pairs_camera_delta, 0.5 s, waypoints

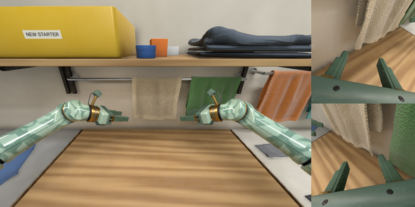R 146 57 581, -71 14 69, 63 -31 71, 60. L -161 61 591, 69 15 70, 65 31 -70, 60. Base. Head 0 24. Camera 463, 0 -91 -41

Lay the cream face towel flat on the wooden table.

R: position x=-51 y=+12 z=+65 rotation rx=+0.0 ry=+0.5 rz=+0.2 | L: position x=+55 y=+7 z=+54 rotation rx=+0.0 ry=+0.5 rz=+0.2 | base forward=+0 left=+0 turn_left=+0.0 | head pan=+0.0 tilt=+0.1
